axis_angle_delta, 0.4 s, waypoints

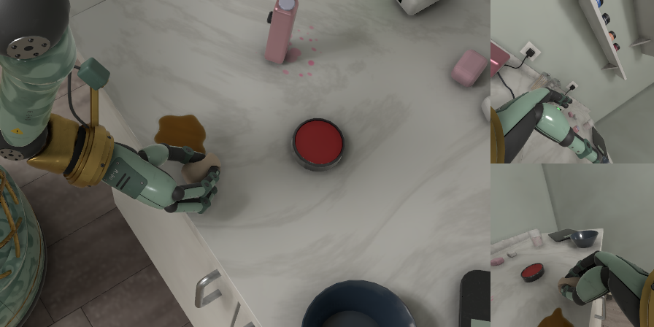R 442 -223 795, 78 24 -57, 30 -95 0, 9, tips 13 30 103, 17 50 104, 3 52 104. L 411 85 985, 27 -96 5, -96 -26 14, 81, tips 13 10 103, 18 -89 104, 3 -89 105. Camera 331 -531 1610, 18 34 -92, 96 -28 8

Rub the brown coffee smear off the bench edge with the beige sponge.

right position: -1.0 0.5 -0.2; rotation: 0.61 0.52 0.60 0.2; gripper: 0.0; thumb: 0.0 0.5 -0.1; index: 0.1 -0.4 -0.2; middle: 0.0 -0.2 -0.1
left position: 0.0 0.0 0.0; rotation: 0.80 -0.59 0.04 0.1
